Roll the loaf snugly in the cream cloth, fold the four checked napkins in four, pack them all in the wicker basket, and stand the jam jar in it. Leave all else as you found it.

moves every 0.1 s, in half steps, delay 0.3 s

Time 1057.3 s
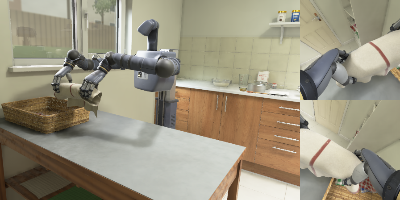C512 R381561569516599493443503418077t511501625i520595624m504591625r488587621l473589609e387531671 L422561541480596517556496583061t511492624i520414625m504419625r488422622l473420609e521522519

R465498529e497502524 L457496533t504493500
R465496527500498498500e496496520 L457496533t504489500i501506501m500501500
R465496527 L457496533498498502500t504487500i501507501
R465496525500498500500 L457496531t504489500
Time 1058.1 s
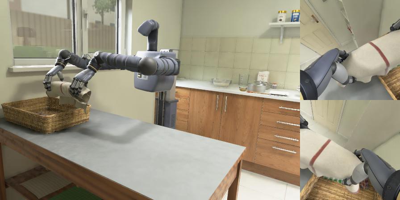C512 R364561581516598493444503417077t511501625i520595624m504591625r488587621l473589609e385532681 L405560554480597517555497584059t510490624i520412625m504419625r488422622l473420609e500520526

R467496525 L459496531
R465496525500496500500 L459496531e459494529
R464496523 L459496531500498502500i501507500e463490529
R466496523 L459496529t504492500
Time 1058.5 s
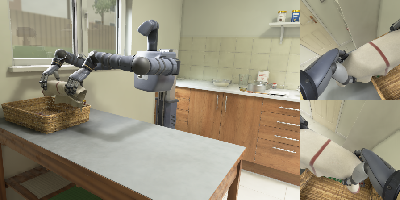C512 R356561587516598493444503417077t511501625i520595624m504591625r488587621l473589609e385532685 L397560560481597517555497584059t511490624i520412625m504419625r488422622l473420609e492521531

R467498525 L457496529
R467496525 L457494529
R466498523 L459496529
R468498521 L461498529
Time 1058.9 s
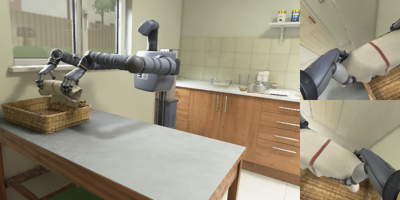C512 R347561593516598493445503416077t511501625i520596624m504591625r488587621l473589609e385532687 L389561565480597517554496584059t510490624i520413625m504420625r488422622l473420609e484520537

R470498521 L463498529
R470500521500496500500 L465498527
R472500519 L467500527500498502500
R474502517 L467502525
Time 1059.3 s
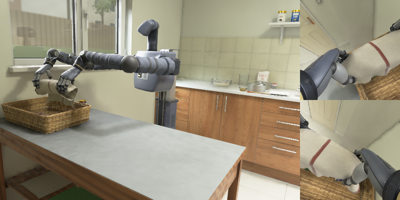C512 R339561598516598493445503416077t511501625i519595624m504591625r488587621l473589609e385532688 L381561571480597517554496584059t510490624i520413625m504420625r488422622l473420609e476520544

R474502517 L467502525t505492500
R474502519 L467500525e475492537
R474500519 L467500525
R474500517498496500500 L469500525
